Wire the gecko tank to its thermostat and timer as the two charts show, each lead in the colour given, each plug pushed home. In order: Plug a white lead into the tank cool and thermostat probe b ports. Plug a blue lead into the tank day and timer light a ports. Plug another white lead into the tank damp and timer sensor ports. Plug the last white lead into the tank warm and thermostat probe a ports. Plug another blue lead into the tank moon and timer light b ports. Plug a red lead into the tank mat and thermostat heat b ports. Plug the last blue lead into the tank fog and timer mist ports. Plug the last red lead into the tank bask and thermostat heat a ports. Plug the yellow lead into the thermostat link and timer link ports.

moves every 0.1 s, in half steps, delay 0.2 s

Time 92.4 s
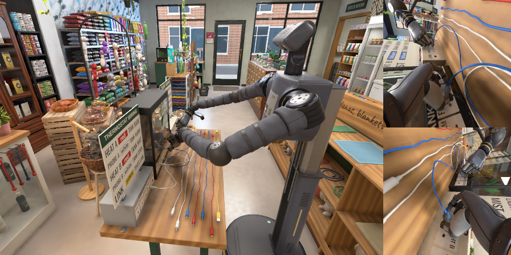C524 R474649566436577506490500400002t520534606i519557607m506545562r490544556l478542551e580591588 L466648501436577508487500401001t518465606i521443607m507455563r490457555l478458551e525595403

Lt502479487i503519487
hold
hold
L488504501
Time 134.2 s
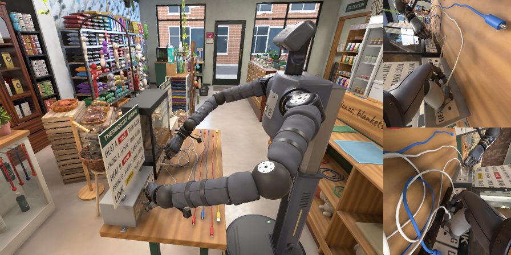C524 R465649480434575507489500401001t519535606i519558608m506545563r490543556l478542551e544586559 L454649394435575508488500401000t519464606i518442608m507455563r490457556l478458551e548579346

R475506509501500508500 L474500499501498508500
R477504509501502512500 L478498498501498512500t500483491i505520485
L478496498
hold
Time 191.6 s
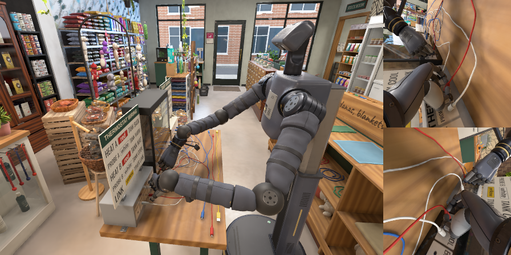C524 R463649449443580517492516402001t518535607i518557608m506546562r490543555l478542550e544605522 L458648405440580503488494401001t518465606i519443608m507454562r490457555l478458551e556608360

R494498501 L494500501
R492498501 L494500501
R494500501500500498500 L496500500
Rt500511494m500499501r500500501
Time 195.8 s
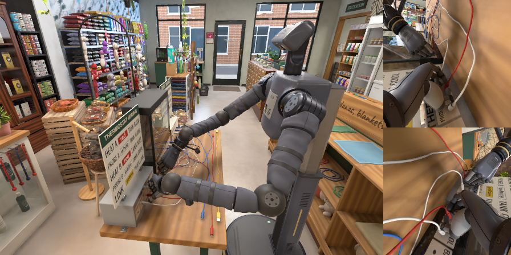C524 R461649450436574519489516402006t518531607i518563608m506543574r490540565l479539559e546607522 L456649405433574503488494401006t517469606i518438607m507456571r490459562l478461557e558610360

Li500499500
hold
Ll500500501
hold
Li500500501
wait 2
Rt500505500i501495500 Lt499495500i500505500m499500503r500500503l501500502
hold
Ri501495500 Li501505500
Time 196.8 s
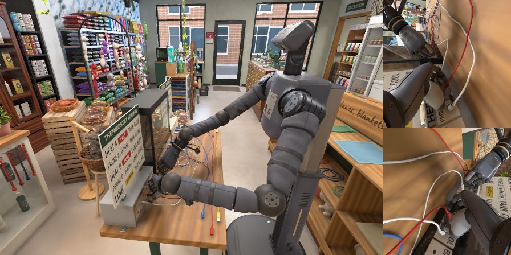C524 R461649450436574519489516402006t518532607i518563608m506543574r490540566l479539560e546607522 L456649405433575504488494401006t518469606i518438608m507456571r490459563l478460558e558610360

Rt500498500i500499500 Lt500502499i500501499m500500501
Rt500505496i501492495m500500499r500500499l500501499 Lt501494496i502508495m500500499r500500499l500500499
Rt502514491i503485490m500500497r500500497l501500497 Lt502486491i503515490m500500497r500500497l500500497
Rt503521487i504481487 Lt503479488i504519487
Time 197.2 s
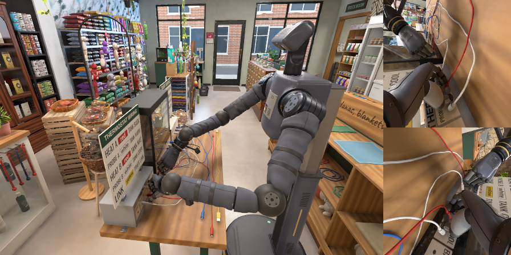C524 R461649450436574519489516402002t518534607i519559609m506543574r490540566l479539560e546607522 L456649405433575503488494401002t517466606i518441608m506456574r490459566l479461559e558610360

Rt503519488m500500497r500500497l501500497 Lm500500497r500500497
R502498502t502519489i504482489m500500497r500500497l501500497 Lt503480487i504520487m500500497r500500497l501499498
Rt502514492i503485491m500500497r500500497 Lt502481488i504518488m500500497l501499498
Rt501510495i502489494m500500497r500500497l500500498 L500498500t502485491i503515491m500500497r500500497l501499498
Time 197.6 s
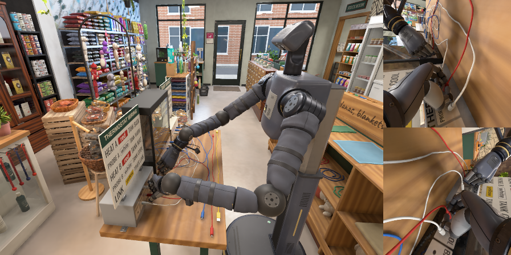C524 R461649450436574519489516402000t518536606i519558608m506543570r490540562l479539556e546607522 L456649405433575503488494401000t518465606i519443608m506456570r490460562l479460556e558610360

R498498502t501508495i502490494m500500497r500500497l500500498 L498496500t501490494i502511494m500500497r500500497l500500498
R494498503m500500497l500500498 L494496501t501491495i502510495m500500497l500500498
R490500503m500500497r500501497l500501498 L490496501t501489494i502512493m500500497r499499497l500500498
R489500505t501511494i502488493m500500497 L488498499t501487493i503514492m500500497l500500498
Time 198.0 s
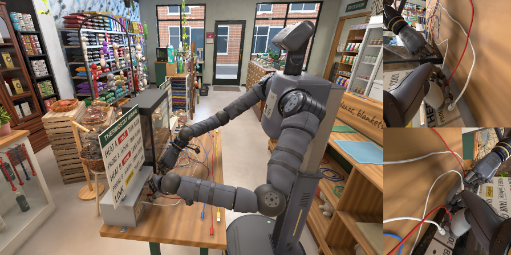C524 R461649450436574519489516402000t518536606i519557608m507543567r491540559l479539554e546607523 L456649405434575503488494401000t518464606i518443608m506456567r491459559l479460554e558610360

R489500505t501513493i502487492m500501498 Lt501485491i503516490m500499498l500499498
Rt502515492i503485490r499501499l500501499 Lt501483490i504518489r500499499
Rt502517491i503483489m500501499 Lt501481488i504519487m500499499r500498499l500499499
Rt502518490i502482488r499501499l500501499 L490500499t501480487i504520486
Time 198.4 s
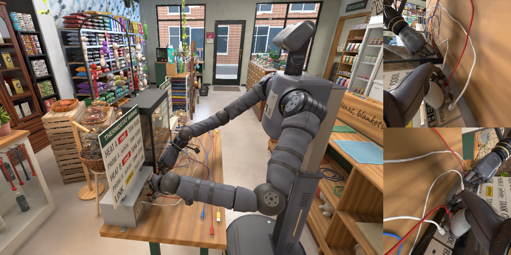C524 R461649450436574519489516402000t518536605i521557607m507544563r491541557l479540552e545607522 L456649405434575504488494401000t519464606i519443608m506456563r490459557l478459551e557610361

Rt503519489i503481487r500502499l500501499
hold
hold
R494500503t501510495i502489494 L494498501t500489495i502511494
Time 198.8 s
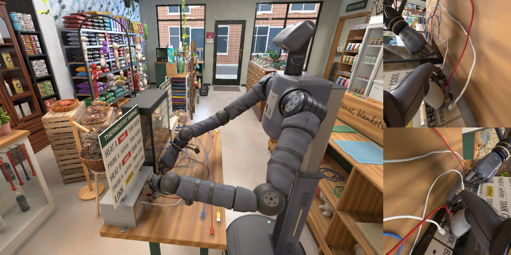C524 R461649450436574519489516402000t518536605i519557607m507545563r490543556l478542551e545607522 L456649405434575504488494401000t519464606i519443608m506455563r490457556l478458551e557610361

R500498500t499500500i500499500r500499500 L498498500t499500500i500501500
Rt499498500i499501500 L500500500t500502500i500499500
R500500500t500497500i499503499 Lt500503500i500497500
Rt500496501i499503499 Lt501504501i500497500
